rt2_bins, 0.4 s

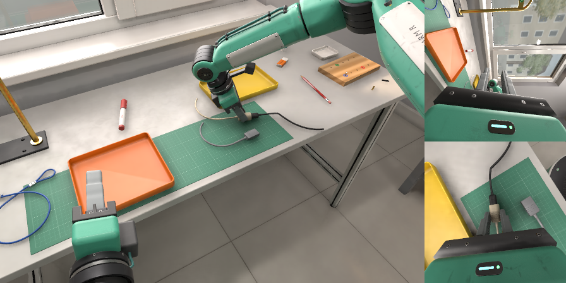R 411 -698 22, -48 -14 -87, -28 96 1, 23. L 608 -243 243, 46 -89 -5, -16 -14 98, 28. Camera 403 -27 588, 10 -69 -72, -99 -14 -1

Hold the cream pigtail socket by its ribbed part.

0 128 128 126 128 128 128 255 128 128 128 128 128 128 191
